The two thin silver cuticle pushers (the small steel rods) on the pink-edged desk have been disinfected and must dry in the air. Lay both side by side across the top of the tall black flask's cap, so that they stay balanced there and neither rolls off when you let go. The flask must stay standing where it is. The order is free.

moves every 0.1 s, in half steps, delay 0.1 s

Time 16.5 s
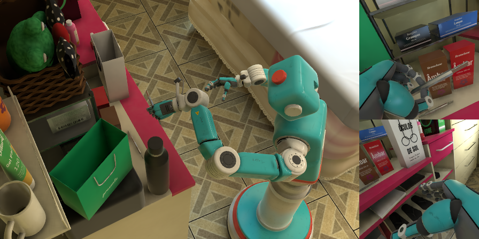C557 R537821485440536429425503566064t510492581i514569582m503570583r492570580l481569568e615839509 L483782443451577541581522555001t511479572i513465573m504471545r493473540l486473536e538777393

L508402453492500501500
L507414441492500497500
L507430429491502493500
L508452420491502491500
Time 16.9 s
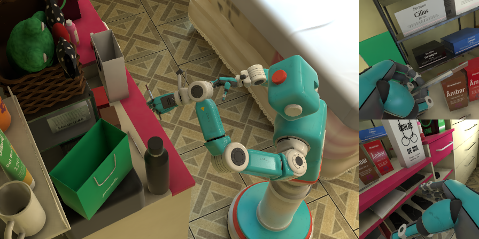C557 R537821485440536429425503566064t510492581i514569582m503570583r492570580l481569568e615839509 L485763432452580536581525554001t511479572i513465573m504471545r493473540l486473536e542769392

L505472415491502489500
L505490413492504487500
L504502415494504485500
L504508417492504485500e512502466
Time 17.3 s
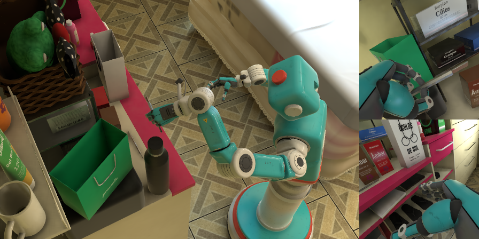C557 R537821485440536429425503566064t510492581i514569582m503570583r492570580l481569568e615839509 L486759415460585533584520550001t511479572i513465573m504471545r493473540l486473536e545769385

L504508423492502487500
L505506441495502491500
L503504463497502492500
L504502483
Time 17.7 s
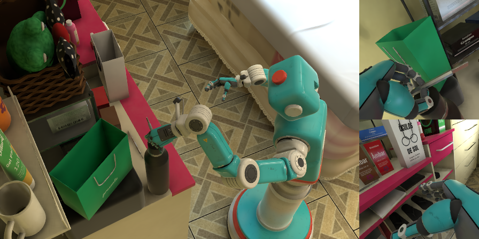C557 R537821485440536429425503566064t510492581i514569582m503570583r492570580l481569568e615839509 L486760401468590530587515548001t511479572i513465573m504471545r493473540l486473536e547769380

L503500496
hold
hold
Lt501496499i500503499
hold
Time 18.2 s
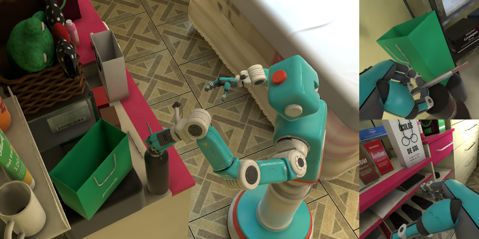C557 R537821485440536429425503566064t510492581i514569582m503570583r492570580l481569568e615839509 L486760400469590530587514547001t511479572i513465573m504471545r493473540l486473536e547769379

L502498502
L502500504
hold
hold
